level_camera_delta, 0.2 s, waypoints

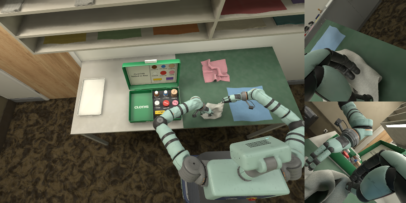R 442 1102 452, -50 87 3, -87 -50 4, 0, tips 14 38 102, 16 50 104, 5 46 104. L 318 1181 387, 3 100 -1, -99 3 14, 40, tips 13 -13 104, 18 -66 105, 3 -66 105. Base. Camera 1209, -7 92 39, 100 7 0

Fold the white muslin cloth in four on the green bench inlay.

R500500500t502520489i501487495m500493496 L500508501500500500500t500501500i500500500m500500500 B500500500
